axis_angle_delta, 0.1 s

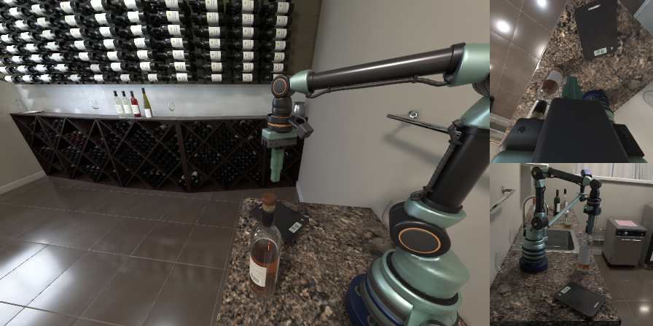R 321 91 303, 0 0 -100, -29 -96 0, 0. Camera 53 404 539, 72 -55 -43, -61 -80 0

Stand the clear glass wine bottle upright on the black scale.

position: -0.2 0.4 -0.1; rotation: 0.00 0.00 1.00 0.8
